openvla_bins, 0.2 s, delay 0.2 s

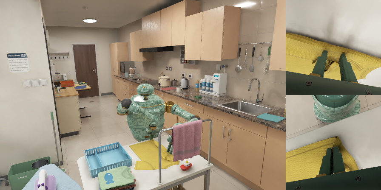R 80 412 1719, -7 91 40, 94 -8 33, 4. L 217 466 1496, -36 93 3, 44 19 -88, 28. Base. Camera 824, -3 -97 -22

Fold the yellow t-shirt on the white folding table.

128 127 128 128 128 128 14 128 128 128 128 128 128 65 128 128 128
